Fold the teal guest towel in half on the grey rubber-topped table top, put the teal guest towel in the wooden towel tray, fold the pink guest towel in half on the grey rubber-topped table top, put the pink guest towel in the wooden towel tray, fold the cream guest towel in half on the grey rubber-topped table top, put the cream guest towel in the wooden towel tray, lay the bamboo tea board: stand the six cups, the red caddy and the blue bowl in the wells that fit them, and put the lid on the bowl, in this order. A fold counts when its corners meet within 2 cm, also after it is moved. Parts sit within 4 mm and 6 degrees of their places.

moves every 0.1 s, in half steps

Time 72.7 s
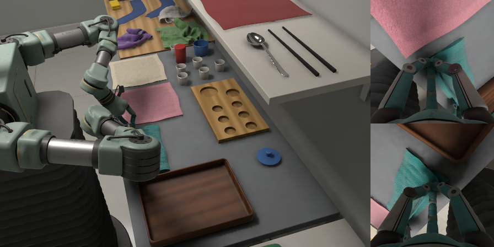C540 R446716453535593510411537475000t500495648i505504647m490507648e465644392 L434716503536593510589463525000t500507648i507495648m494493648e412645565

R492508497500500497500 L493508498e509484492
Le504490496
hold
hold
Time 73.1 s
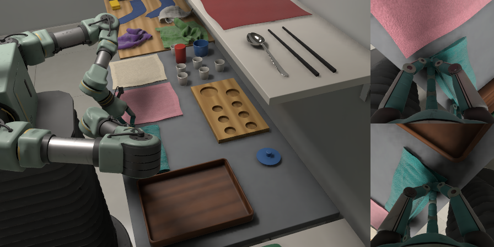C540 R446717453536593510411538475000t500495648i505504647m490507648e465643393 L433717503536593510589463525000t500507648i507495648m494493648e414643564

hold
Rt500518489i480487484m523485484 Li476514483
Rt500509493i489493490m514490490 Lt500489492i486509489m512510489
Rt500490498i507503497m497500496 Lt500508497i504498496m494500497
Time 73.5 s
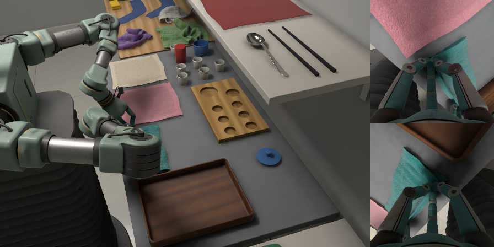C540 R446717452536593510411538475000t500494647i505503646m490507648e465643393 L433717503536593510589463525001t500507648i508495648m494494647e414643564

Rt500481499i519511499m485507498 Lt500521498i517491498m482492499
Rt500476500i523513501m484509499 Lt500523499i519489499m479491500
Ri519511502m485509501 Lt500519500i518490501m482491501
Rt500491500i509505501m493504501 Lt500507500i508495501m491496501
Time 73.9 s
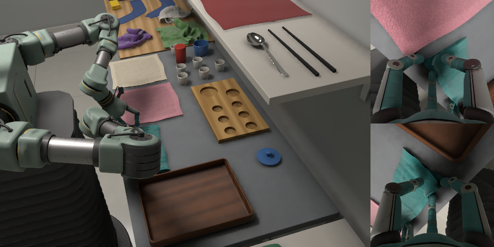C540 R446717452536593510411538475043t500470647i525515646m475514646e465643393 L433717503536593510589463525043t500531646i525485646m475486646e414643564

Rt500498500 Lm497499501
hold
Ri499500500 Lm501500500
R496498498500500503500 L496496498499500501500
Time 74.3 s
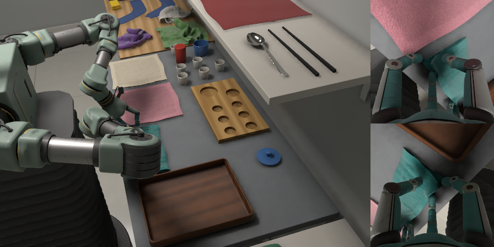C540 R446717452536593510411538475045t500470647i526515646m474515646e465643393 L433717503536593510589463525045t500531646i526485646m474485647e414643564

L495496497
R493498498500500506500 L493496498498500504500
R492496497498500507500 L492496497498500507500
R489496496497500508500 L490496498498500510500
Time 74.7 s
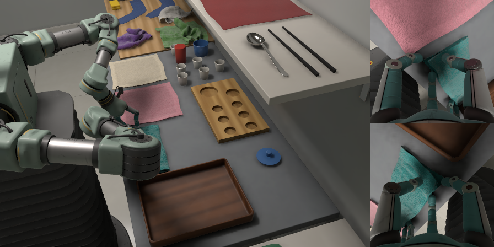C540 R445717452533594510410535475045t500470647i526515646m474515646e465643392 L432716503533594509590465525045t500531646i526485646m474485647e413643565

R489494496497500508500 L489494496498500510500
R489492496496500511500 L489492496496500511500
R489488496496500511500 L489488496496500511500
R489484496498500513500 L490484495495500512500
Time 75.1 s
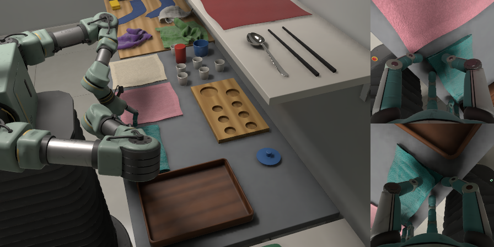C540 R443716452528596508408529474045t500470647i526515646m474515646e465643391 L431715502528596508592471526045t500531646i526485646m474485647e413643565

R492478497496500514500 L492478497496500514500
R496472498496500517500 L495472497495500515500
R499464499493500519500 L499464499495500518500
R504458502493500522500 L504458502493500522500
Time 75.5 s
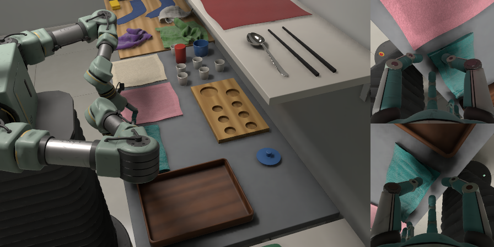C540 R443712451519598505406520473045t500470647i526515646m474515646e465641389 L430712502519598505594480526045t500531646i526485646m474485647e412640567

R508456503493500522500 L508456503494500524500
R514458504494500524500 L514458504493500525500
R515464505494500521500 L517464504494500521500
R515470505495500518500 L517470504493500517500
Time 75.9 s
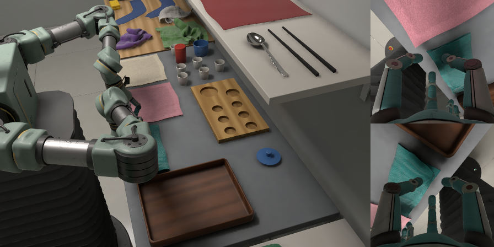C540 R444706452507600502404507473045t500470647i526515646m474515646e464638386 L432706503507600502596493527045t500531646i526485646m474485647e410636568

R512480505 L511480504
hold
hold
hold
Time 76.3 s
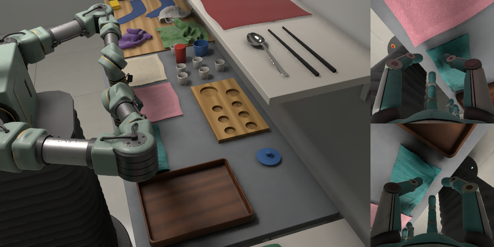C540 R446704452503600501404504473045t500470647i526515646m474515646e464636386 L433704503504600501596496527045t500531646i526485646m474485647e410635569

L499498499
hold
hold
hold
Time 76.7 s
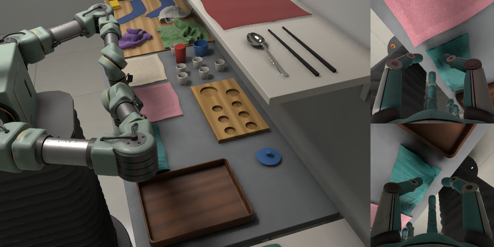C540 R446704452504600501404504473045t500470647i526515646m474515646e464636386 L433704503504600501596496527045t500531646i526485646m474485647e410635569

R499498501503500500500
R500500503506500500500
R502504506510500499500
R502508509514500498500
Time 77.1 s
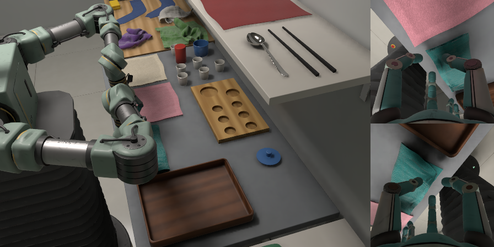C540 R446705453504600504404505473045t500470647i526515646m474515646e464637385 L433704503504600501596496527045t500531646i526485646m474485647e410635569

R505510512519500497500
R505512514521500497500
R509514516523500496500
R509514516523500496500
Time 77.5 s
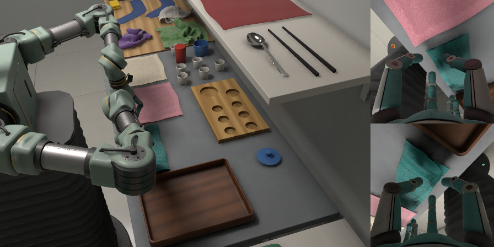C540 R448707456506599515404509474045t500470647i526515646m474515646e463641381 L433704503504600501596496527045t500531646i526485646m474485647e410635569

R507514517523498496500
R506514516523498496500
R506514516523500496500
R508516515521500497500
